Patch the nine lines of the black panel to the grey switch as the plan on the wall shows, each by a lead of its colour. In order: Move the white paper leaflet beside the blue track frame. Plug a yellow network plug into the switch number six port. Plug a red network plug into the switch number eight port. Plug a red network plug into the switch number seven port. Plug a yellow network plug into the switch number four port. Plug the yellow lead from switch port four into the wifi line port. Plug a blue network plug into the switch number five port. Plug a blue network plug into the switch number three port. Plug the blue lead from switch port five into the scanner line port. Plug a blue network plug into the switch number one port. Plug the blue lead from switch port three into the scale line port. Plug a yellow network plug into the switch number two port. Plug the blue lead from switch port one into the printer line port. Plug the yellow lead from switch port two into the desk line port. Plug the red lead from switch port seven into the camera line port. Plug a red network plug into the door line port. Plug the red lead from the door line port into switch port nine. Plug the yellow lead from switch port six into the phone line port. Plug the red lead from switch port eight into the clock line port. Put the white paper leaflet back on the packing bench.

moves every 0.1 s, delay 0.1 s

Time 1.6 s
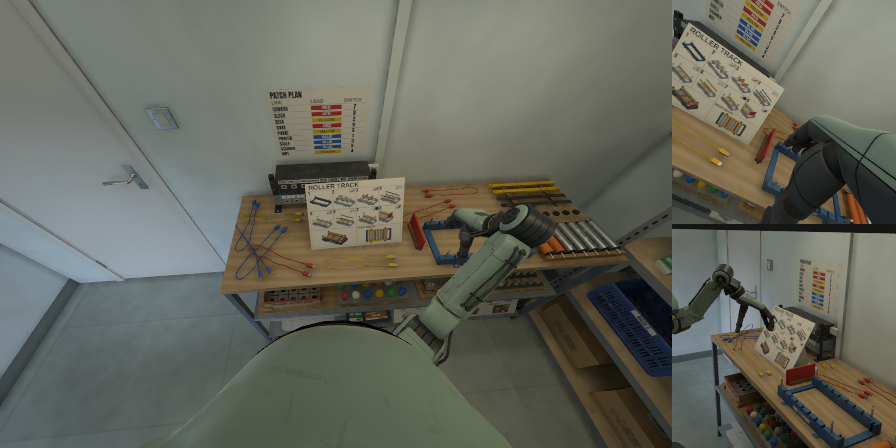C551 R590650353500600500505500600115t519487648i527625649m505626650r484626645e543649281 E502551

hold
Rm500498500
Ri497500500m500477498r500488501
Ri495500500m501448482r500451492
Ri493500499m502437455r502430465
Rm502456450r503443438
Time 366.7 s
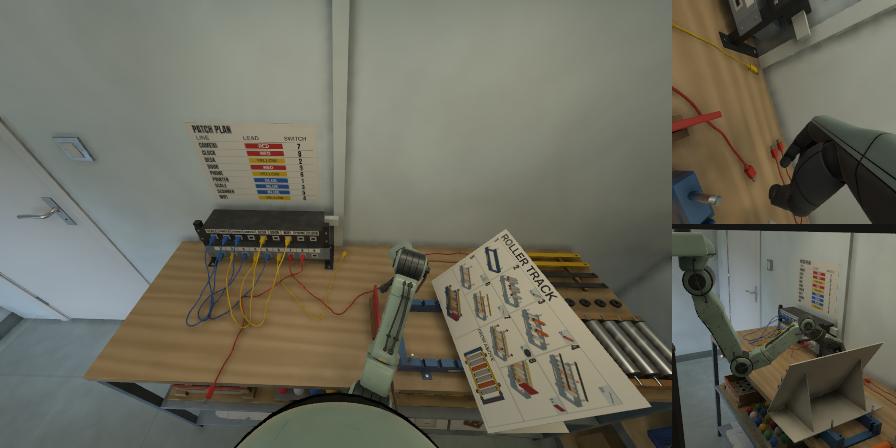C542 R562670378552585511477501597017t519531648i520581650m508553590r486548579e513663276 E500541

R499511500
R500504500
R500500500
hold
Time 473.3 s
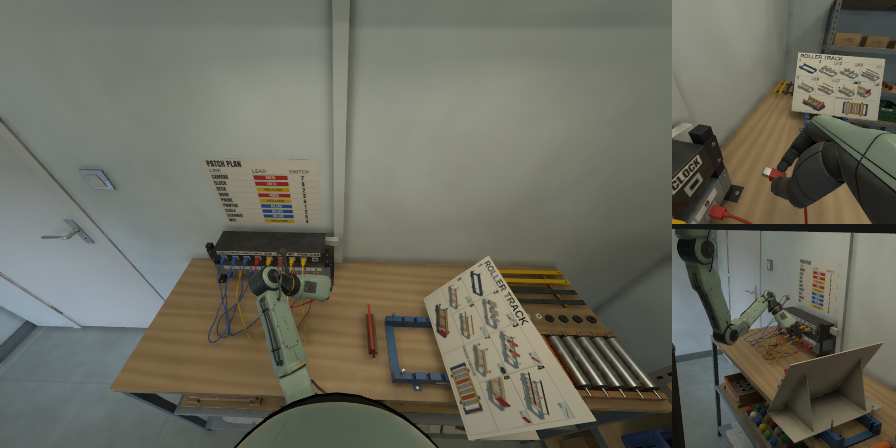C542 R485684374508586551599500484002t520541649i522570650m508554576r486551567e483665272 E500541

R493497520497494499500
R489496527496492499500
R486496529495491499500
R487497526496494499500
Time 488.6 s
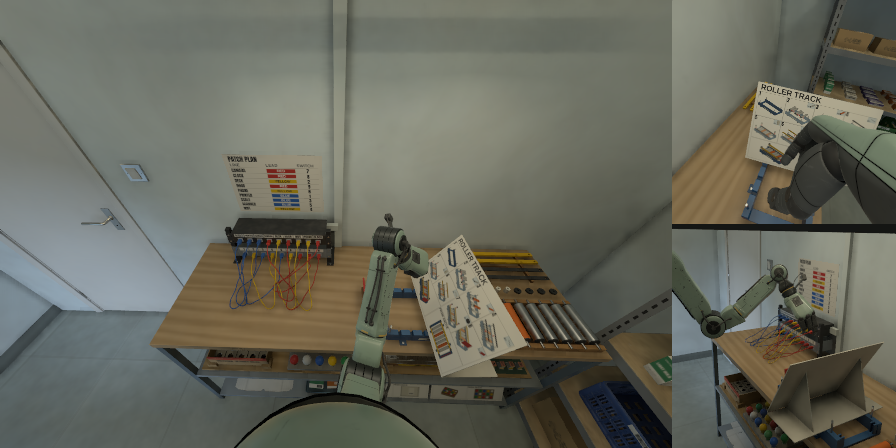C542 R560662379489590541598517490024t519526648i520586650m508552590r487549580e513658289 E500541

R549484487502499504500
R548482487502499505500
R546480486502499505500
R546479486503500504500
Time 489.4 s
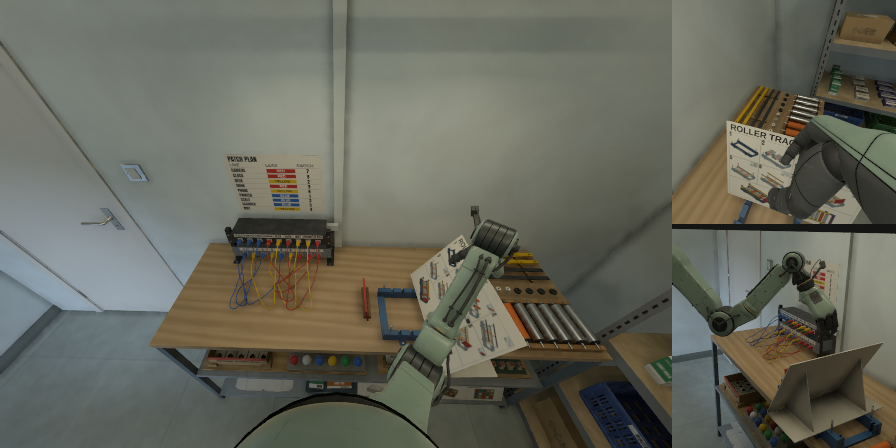C542 R601646367473584547594532495024t519526648i520586650m508552590r487549580e542646290 E500541

R548501480501498507500
R545509479501499508500
R537517481501500508500
R527522486501500507500
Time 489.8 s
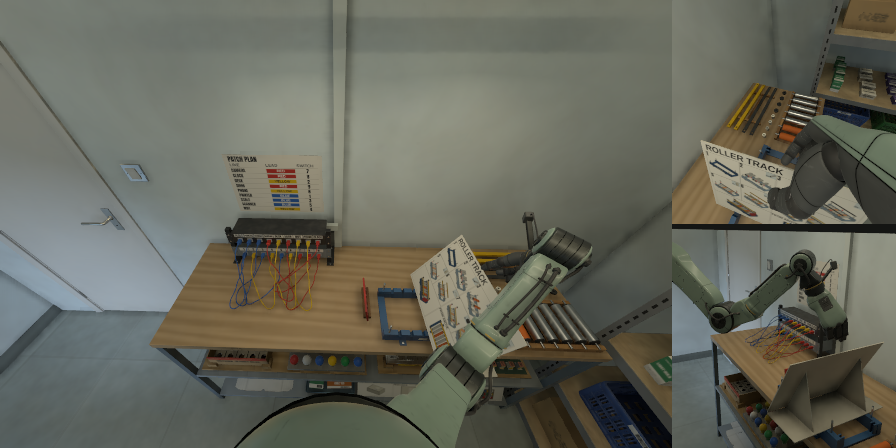C542 R621646358463580547590543498024t519526648i520586650m508552590r487549580e557638286 E500541

R513522495501500504500
R502519502501500502500
R498511503
hold
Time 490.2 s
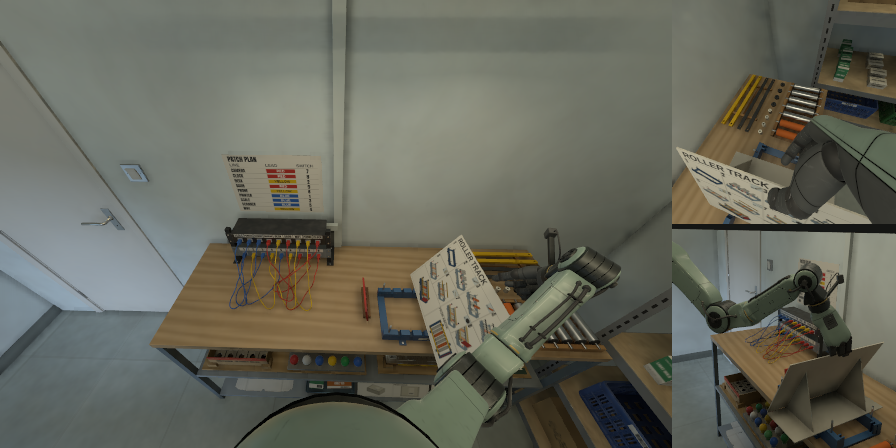C542 R628654355456576548586550500024t519526648i520586650m508552590r487549580e561636283 E500541

hold
hold
R494508505
R489516511
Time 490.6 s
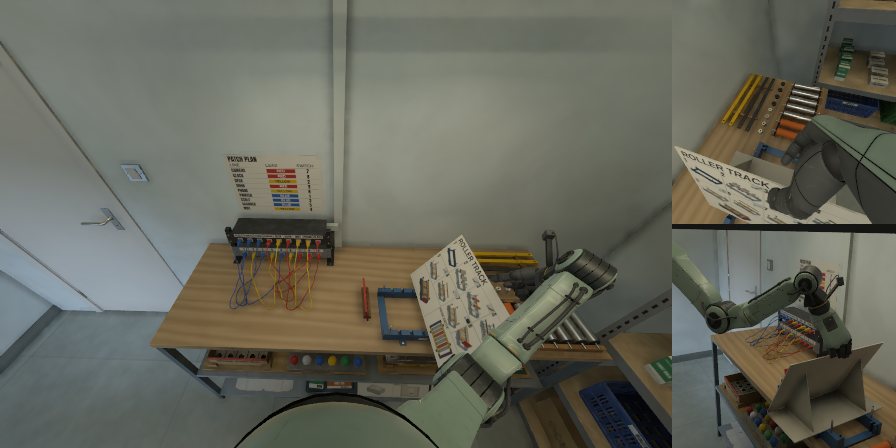C542 R628655356456576549587550500024t519526648i520586650m508552590r487549580e561637282 E500541

R488517512
R490514510
R492513508
R493510506500499500500
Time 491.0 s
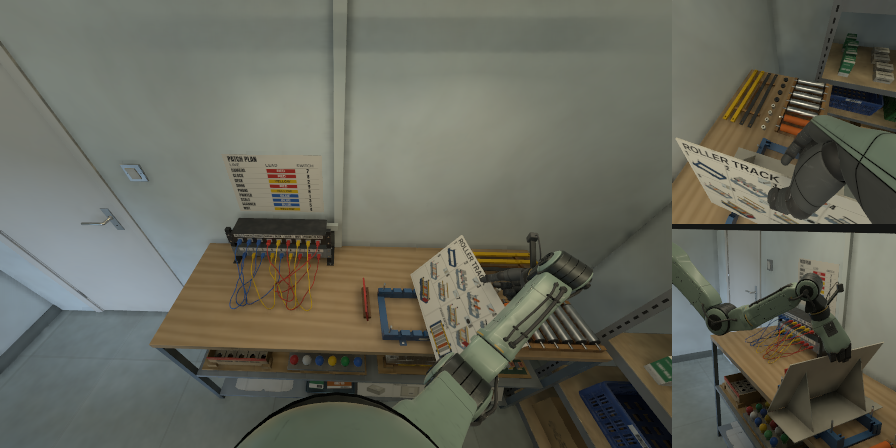C542 R624662360456576548587550499024t519526648i520586650m508552590r487549580e557640283 E500541

R496506504
hold
hold
Rt500502500i500498500
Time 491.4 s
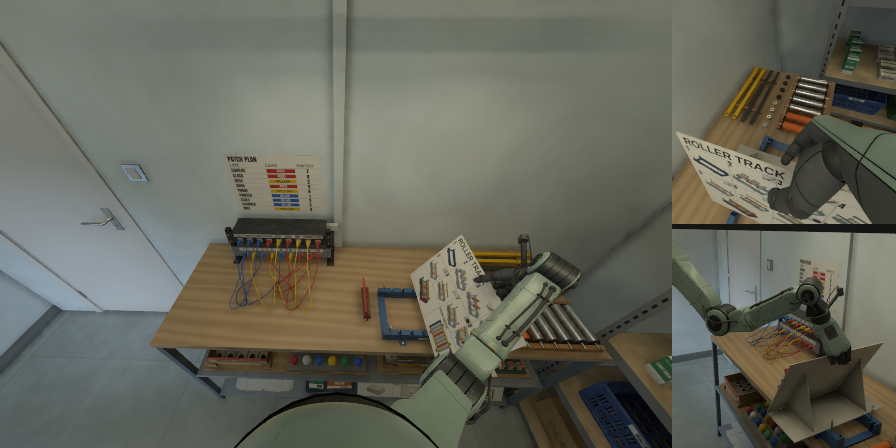C542 R622665362456576548587550500024t519526648i520586650m508552590r487549579e556641284 E500541

Rt500505500i500494500
hold
Rt500504500i500494500
Rt500503500i501494500
Rt500503500i501494500
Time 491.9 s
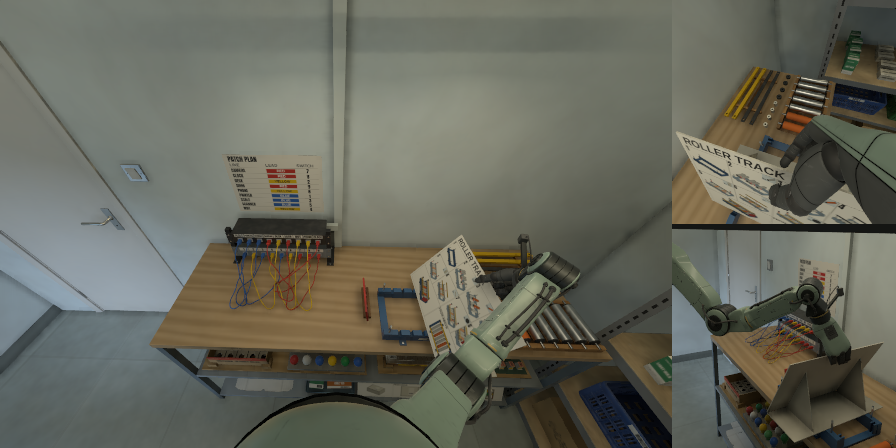C542 R622665362456576548587550500016t519531648i520580650m508552590r487549579e556641284 E500541

Rt500504500i501494500
Rt500504500i500494500
Rt500504500i500494500
Rt500504500i501494500
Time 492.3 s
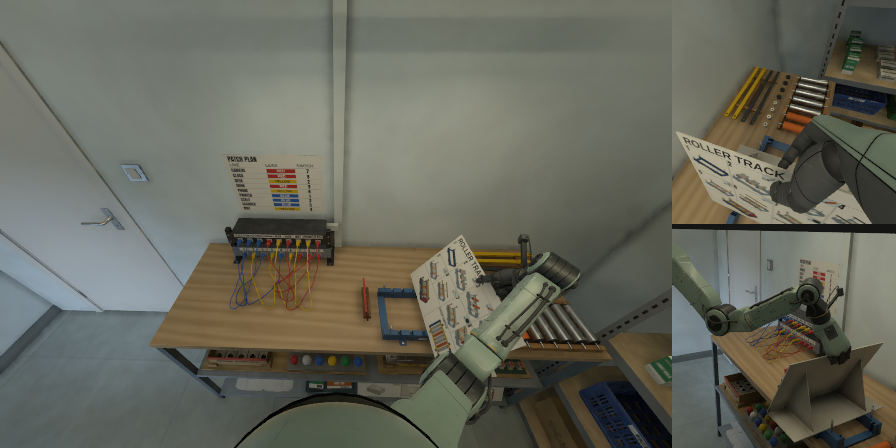C542 R622665362456576548587550500008t519536649i521573650m508552590r487549579e556641284 E500541

Rt500504500i501494500
Rt500504500i501494500
Rt500504500i501495500
Rt500504500i500499499
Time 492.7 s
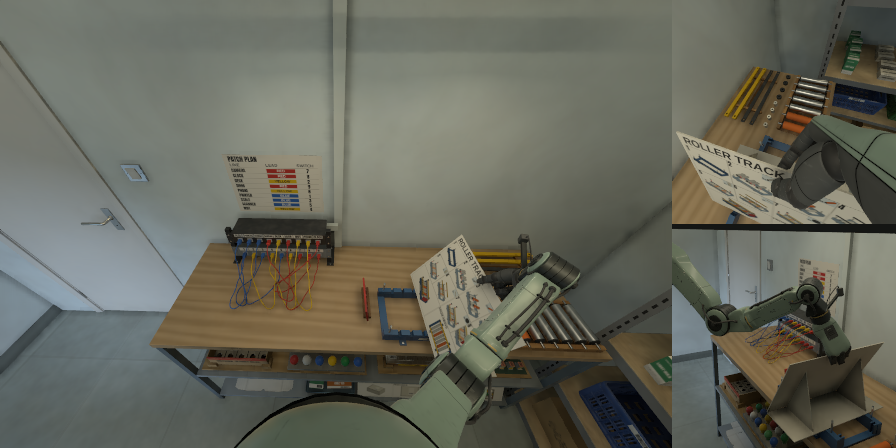C542 R622665362456576548587550500000t520540649i522566651m508552590r487549580e556641284 E500541

Rt500504500
Rt500505500
Rt500505499i501492498m500500499
Rt501514495i503483494m500500497r500500497
Rt503523491i505474489m500500496r500500496
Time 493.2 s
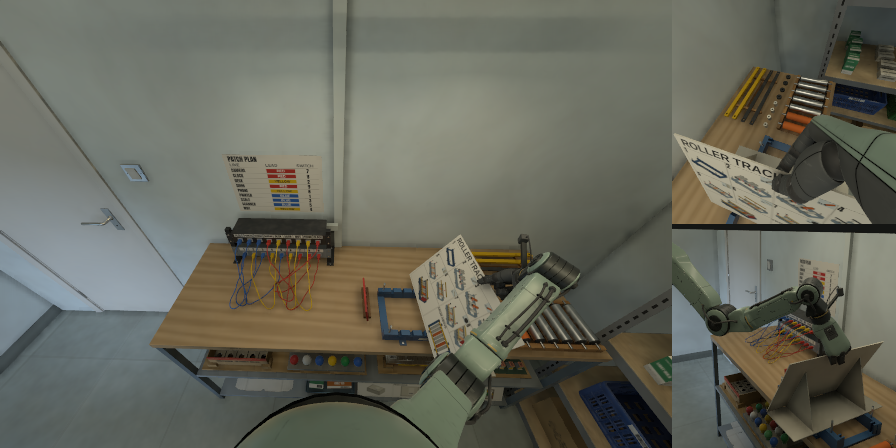C542 R622665362456576548587550500000t520544649i522562650m508552589r487549580e556641284 E500541

Rt503524490i505473488m500500496
Rm500500496r500500497
R498498499500500499500t503525490i505476489m500500496r500500497
R488493499500500495500m500500496r500500497
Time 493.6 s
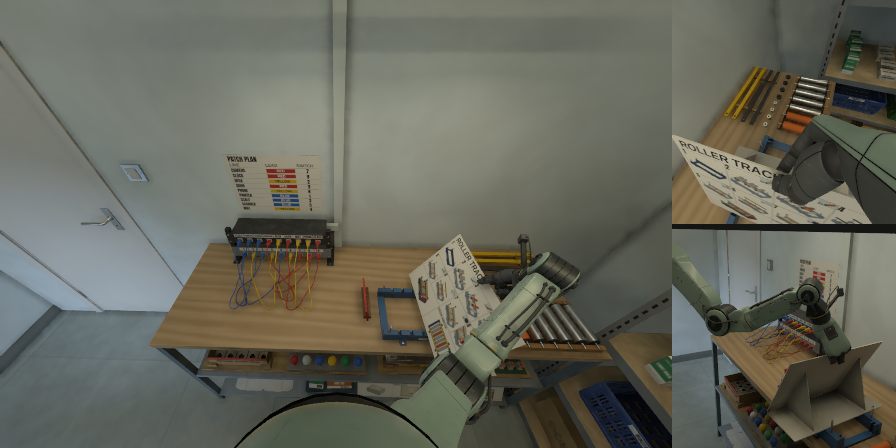C542 R622665362456576548586550500000t520544649i523559649m508553584r487549575e555641284 E500541

R477488500500500490500m500500496r500501497
R467484500500500487500
R461482500500500486500m500500497r500501497
R465482500501500487500
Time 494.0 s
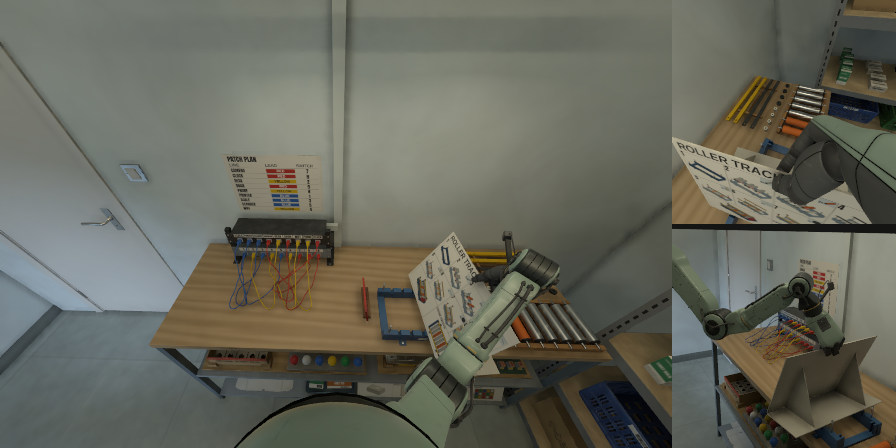C542 R614661362467581548592538500000t520544649i523560650m508553579r487550571e546648283 E500541

R473481500501499490500t503525490m500501497r500501497
R483478502500498494500
R489474505500496498500
R483473511500491501500
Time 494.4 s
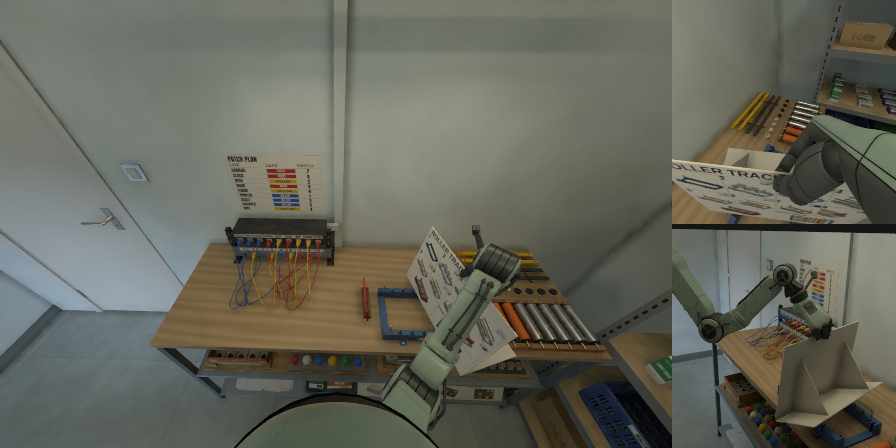C542 R602653362480585548597523500000t518545648i523560650m508553576r486551568e537653282 E500541

R473475517500485501500
R468480519500482500500
R468484519500481500500
R472488518500481501500
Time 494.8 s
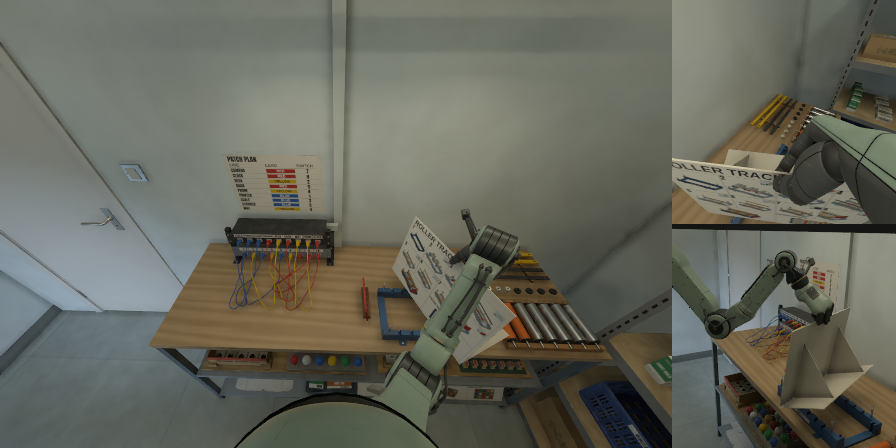C542 R591643368471585543595523519000t518545648i523560650m508554576r486551568e539649288 E500541

R475491516500481501500
R477494515500481501500
R477495515501481500500
R478496515501481500500
